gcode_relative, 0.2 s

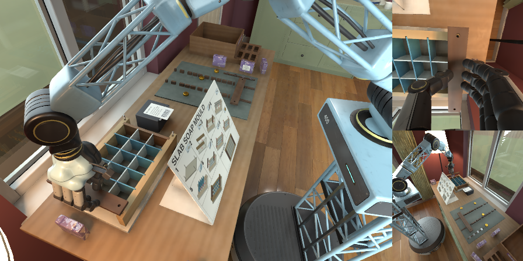R 844 231 155, 2 1 -100, 26 97 1, 18, tips 0 -22 176, 30 19 178, 0 19 178, -30 19 178. Base. Camera 549 500 726, 4 -70 -72, -99 -12 6

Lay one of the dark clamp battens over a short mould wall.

G91 G1 X-0.3 Y-0.7 Z-1.0 A0.0 B0.0 C0.0 S3.1
